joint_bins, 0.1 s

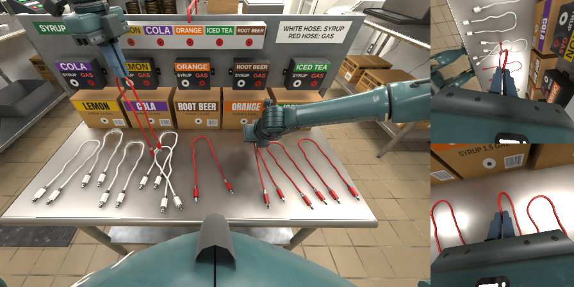R joints 98 31 -123 98 -124 49 -98, 568 -142 67, 53 3 -85, 7 -100 1, 5. L joints 123 33 -116 68 -58 94 -80, 542 233 331, -2 -8 -100, 94 -35 1, 5. Torso joints 350. Base. Head 0 46. Camera 110 0 519, 70 0 -72, 0 -100 0

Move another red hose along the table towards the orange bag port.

123 125 128 122 123 125 130 15 128 128 128 128 128 128 128 15 128 128 128 128 128 128
